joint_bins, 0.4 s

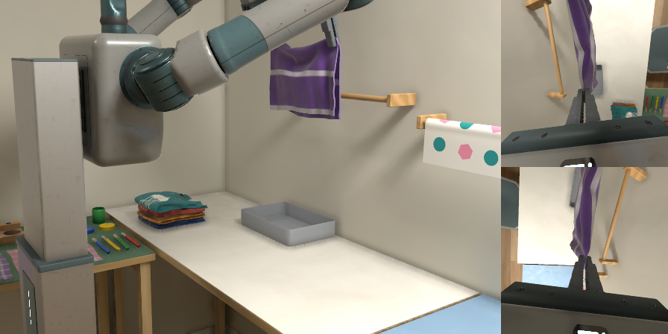R joints 123 34 -83 99 102 -100 -27, 605 -161 661, 35 3 -94, 93 6 35, 6. L joints 123 25 -83 97 102 -102 -13, 592 91 660, 35 2 -94, -94 -5 -35, 5. Torso joints 819. Base. Camera -432 -1321 631, 54 82 -20, 83 -55 1

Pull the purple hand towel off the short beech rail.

119 140 126 148 131 136 119 9 125 126 123 154 137 134 172 0 128 128 128 128
